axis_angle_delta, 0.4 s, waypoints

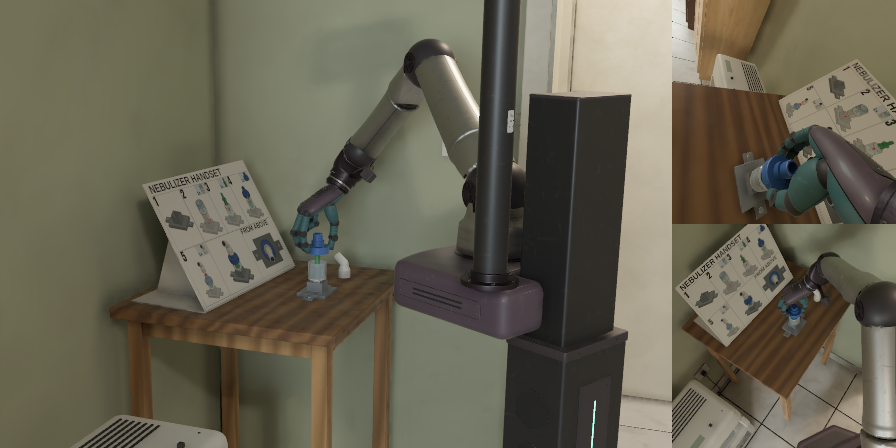R 622 -52 113, 0 0 -100, 28 96 0, 44, tips 15 14 124, 24 73 125, 6 74 125, -10 42 56, -22 41 51. Camera -920 1175 589, 75 -63 -21, -64 -77 1

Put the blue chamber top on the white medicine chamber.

position: 0.1 0.1 -2.2; gripper: 2.9; thumb: 0.1 1.8 -0.3; index: -0.1 -0.9 -0.1; middle: 0.0 -0.9 -0.2; ring: 0.0 -0.1 0.0; little: 0.1 0.0 0.0
